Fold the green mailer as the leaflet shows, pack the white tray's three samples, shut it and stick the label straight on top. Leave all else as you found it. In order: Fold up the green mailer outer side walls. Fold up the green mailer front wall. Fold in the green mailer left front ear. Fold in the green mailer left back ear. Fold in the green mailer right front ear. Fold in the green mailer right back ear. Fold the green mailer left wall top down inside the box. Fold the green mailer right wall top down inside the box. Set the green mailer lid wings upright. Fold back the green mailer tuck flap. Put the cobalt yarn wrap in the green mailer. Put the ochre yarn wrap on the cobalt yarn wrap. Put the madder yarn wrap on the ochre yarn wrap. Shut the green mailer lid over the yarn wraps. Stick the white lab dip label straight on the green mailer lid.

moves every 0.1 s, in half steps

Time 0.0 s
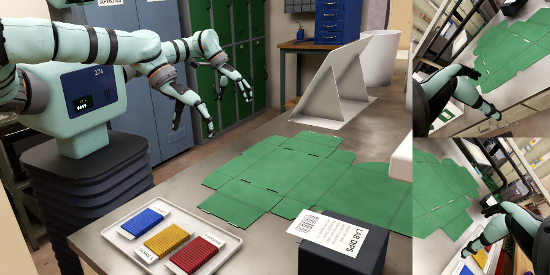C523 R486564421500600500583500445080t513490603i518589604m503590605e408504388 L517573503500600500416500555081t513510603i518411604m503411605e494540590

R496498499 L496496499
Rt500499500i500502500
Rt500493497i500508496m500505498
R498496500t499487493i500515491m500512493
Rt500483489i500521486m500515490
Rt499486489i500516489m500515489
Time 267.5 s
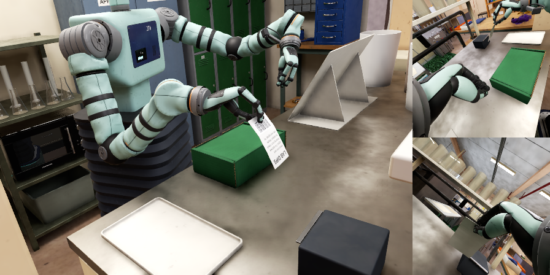C523 R523559415570567477559427466000t512535604i517544605m503544606e427589462 L553563500459591495473493596000t511464602i519459605m503458605e527545582

hold
hold
hold
hold
R497496503
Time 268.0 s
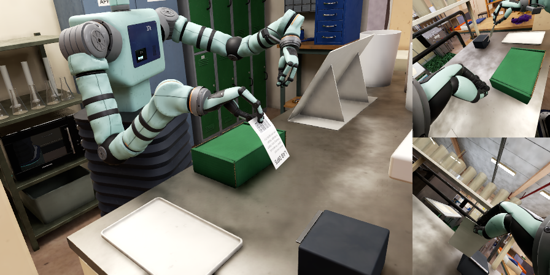C523 R522559415570567477559427466000t512535604i517544605m503544606e426589461 L553563500459591495473493596000t511464602i519459605m503458605e527545582

R497496503
R497496503
hold
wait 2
R498496502e473490457
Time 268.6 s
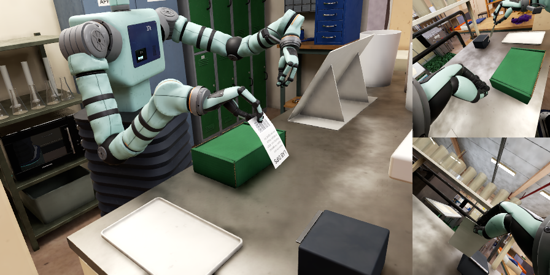C523 R522558415570567477559427466000t512535604i517544605m503544606e426589461 L553563500459591495473493596000t511464602i519459605m503458605e527545582

Re445474414
Re440460403
Re445448406
Re454438410
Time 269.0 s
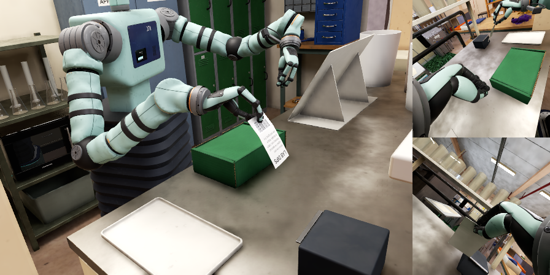C523 R522558415570567477559427466000t512535604i517544605m503544606e414581442 L553563500459591495473493596000t511464602i519459605m503458605e527545582

Re462430414
Re471424420
Re479418428
Re486412433
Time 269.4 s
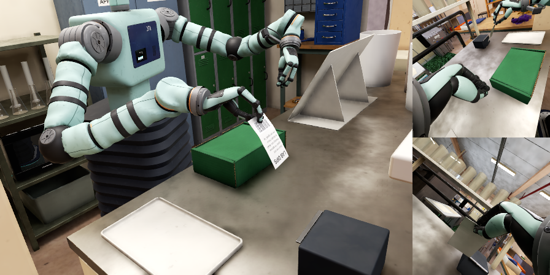C523 R522559415570567477559427466000t512535604i517544605m503544606e406565425 L553563500459591495473493596000t511464602i519459605m503458605e527545582

R499496504e494410441
Re501416451
R498496502
hold
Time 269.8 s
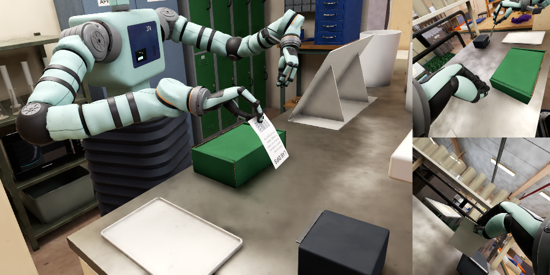C523 R522559415570567477559427466000t512535604i517544604m503544606e405550416 L553563500459591495473493596000t511464602i519459605m503458605e527545582

Ri500493497m501496498
hold
hold
R494496529498500498500e503510505 L491504484
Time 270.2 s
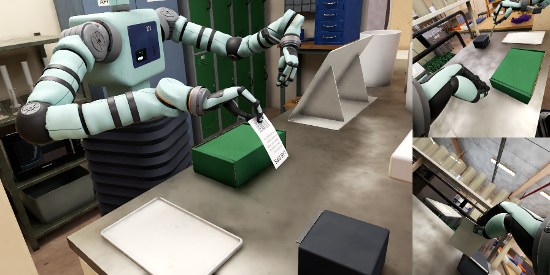C523 R522558416570567477559427466000t513535604i517544604m504544606e405550416 L553563499459591495473493596000t511464602i519459605m503458605e527545582

R485496568495502493500e504536519 L484512453
R478496589494504490500e507560532 L478518434
R477498595494504490500e512568539 L475520429
R478498598494504490500e514568546 L476520431
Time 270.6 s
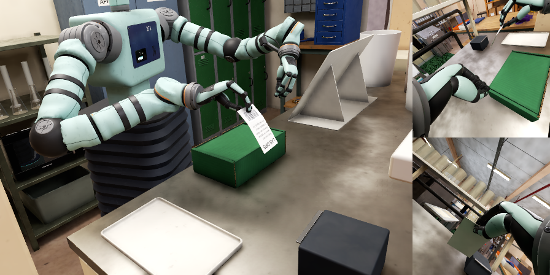C523 R518558435574561472553422468000t513535604i517544604m504544606e406561422 L548568485459591496473492596000t511464602i519459605m503458605e524545571

R478496598494504490500e517566551 L476518431
R480498598494502490500e519564555 L482512451498500498500
R480500598496502491500e520562560 L490506479
R479502596494504489500e519556564
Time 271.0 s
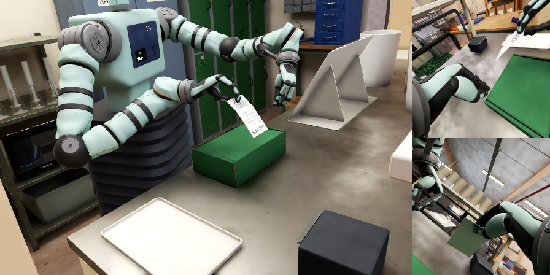C523 R514558456577555468546417470000t513535604i517544604m504544606e410575434 L545571476459591496473492596000t511464602i519459605m503458605e521543562

R478508598492504488500e514550565 L499496504
R484530581492504488500e500538555
R489558551492504488500e485522540
R492554527494502490500
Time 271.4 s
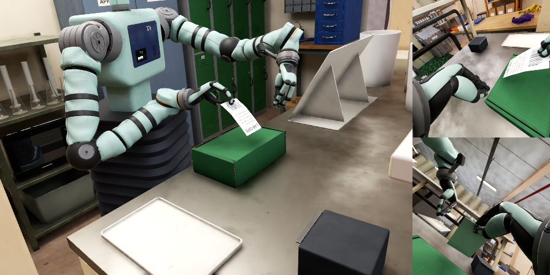C523 R511567470580545462537411473000t513535604i517544604m504544606e411584447 L546571476459591495473493596000t511464602i519459605m503458605e521543562

R495524511
hold
Rt501508497
R500498502
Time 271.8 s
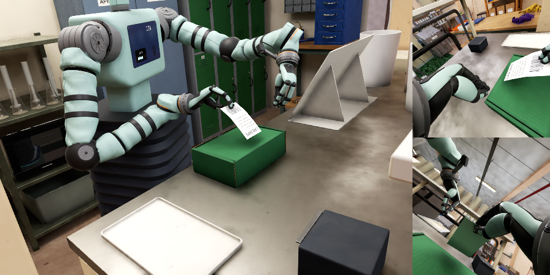C523 R511569471581544462536411474000t513535604i517544604m504544606e409585448 L546571476459591495473493596000t511464602i519459605m503458605e521543562

hold
hold
Li501500500
Lt499500499
hold
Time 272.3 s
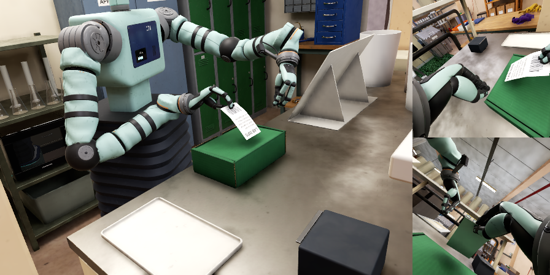C523 R511569471581544462536411474000t513535604i517544604m504544606e409585448 L546571476459591495473493596000t511464602i519460605m503458605e521543562

R502500500502502500500
R504504501508508502500 Li499500500
R504506499512512503500
R506508499512512503500
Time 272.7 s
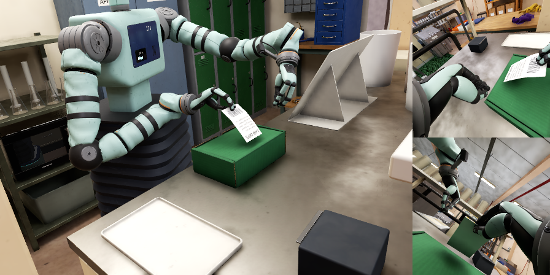C523 R512570470578547460536413467000t513535604i517544604m504544606e410587452 L546571476459591495473493596000t511464602i519459605m503458605e521543562

R504506501508510502500 Lt499499500
hold
hold
Li500501500
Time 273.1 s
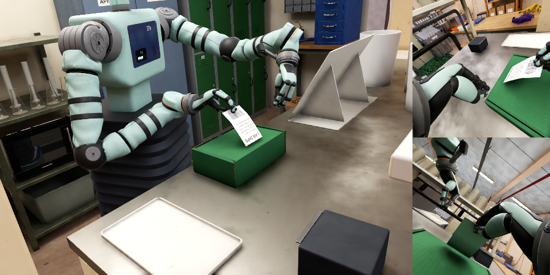C523 R513571470576549458535414463000t513535604i517544604m504544606e411588455 L546571476459591495473493596000t511464602i519459605m503458605e521543562

hold
hold
R502496500502500500500 L481502484
R505498497502500502500 L465508466502500498500
R502504498 L456510460506500499500i499502500
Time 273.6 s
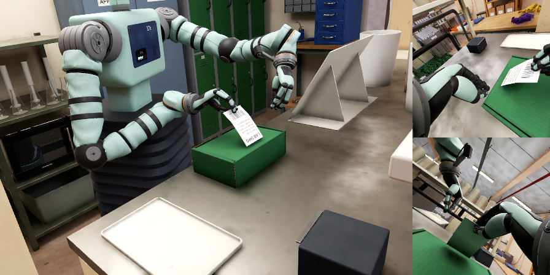C523 R513571470576550459536415462000t513535604i517544604m504544606e412588455 L542572472460591496473492596000t511464602i519459605m503458605e519543559

R498510500t502507497 L454508459506500499500
R495516505 L456510460504500499500
R492518510 L455512461504500499500
R489518512 L455514463e484490472
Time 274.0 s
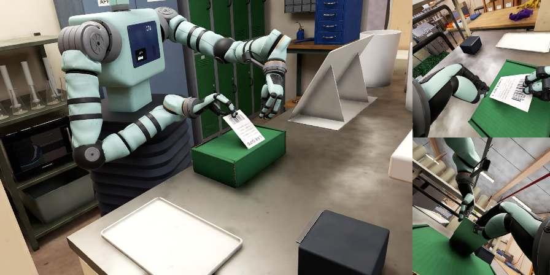C523 R513575470576550459536415462000t513535604i517544604m504544605e410589456 L532575463460592500473488596000t510464602i518460605m503458605e515542551

R489520512 L458520468502500498500e491486477
R492522510 L467534482502500498500e496492489
R492520508 L478544497e500504500
R494510507 L489534504500500500500e499508504
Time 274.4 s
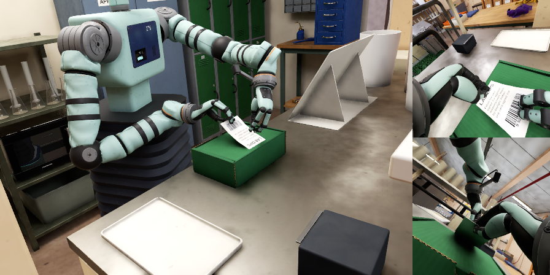C523 R511580472576550459536415462000t513535603i517544604m504544605e408589457 L525583458461592502473486595000t510464602i518460605m503458605e513540549

L495522505
L497516505
L497514505
L497516503e500498500
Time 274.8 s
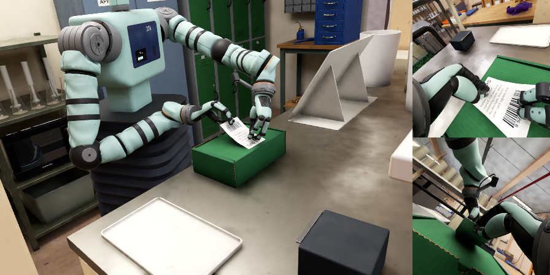C523 R511581472576550459536415462000t513535603i517543604m504544605e407589457 L524588459460592502473486595000t510464602i518460605m503458605e513543549

L497514503e502496500
hold
L499504506
Lm500498502
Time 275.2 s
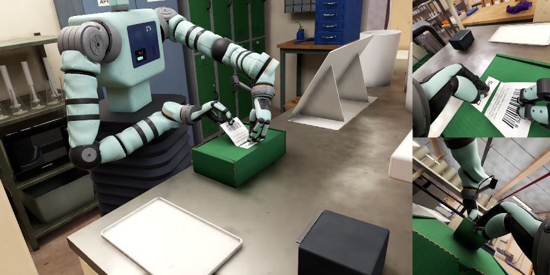C523 R510581472576550459536415462000t513534604i517543604m504544605e407589457 L524589458461592502473486595000t511465602i518460605m503460603e513542549

Lt500499499
Rt501506498i500496498m500498499 Lm499498502
Rt500502500i500499500m500499500 Lt500499499
Rt500499500i500501500m500501500
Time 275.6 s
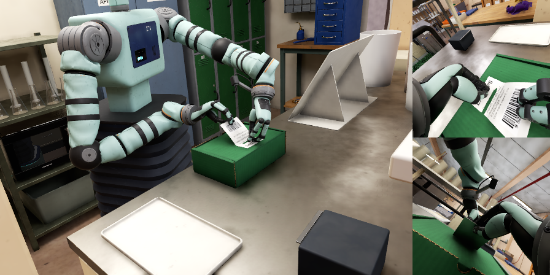C523 R510581472576550459536415462000t513534604i518544604m504544606e408589457 L524589458461592502473486595000t511465602i518460605m503460603e513542549

Rt500499500i500501500m500501500
Rt500498500i500502500m500502500
Rt500497500i500503500m500503500
Rt500493500i500506500m500508500 Lt500499500m500497502
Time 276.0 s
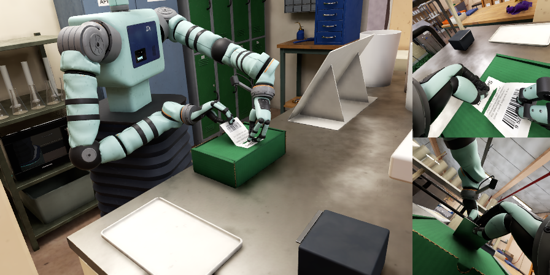C523 R510581472576550459536415462001t513532604i518546604m504546606e408589457 L524589458461592502473486595000t511466602i518460605m503460603e513542549

Rt500488500i500509501m500510500
Rt500487500i500508501 Lt500499499
Rt500489500 Lm499497502
Rt500492500i500503500
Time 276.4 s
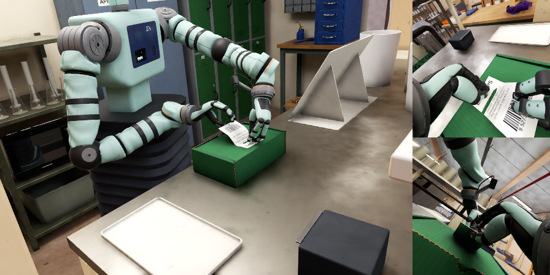C523 R510581472576550459536415462023t513520604i518555605m504555606e408589457 L524589458461592502473486595000t511466601i518460605m503460603e513542549

Lt500499500
R499498504t500498500
R494496509t500501500
R487492513t500502501
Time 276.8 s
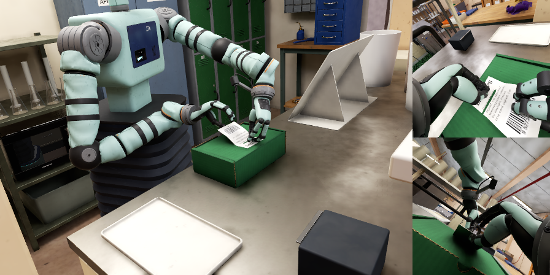C523 R510581472576550459536415462028t513516604i518556605m504556606e407589458 L524590458461592502473486595000t511466602i518461605m503461603e513542549

R482490517t500503501e491498502
R478490518t500504500e491498502 Lt500499499
R478490518t500505500
R478490518t500505500
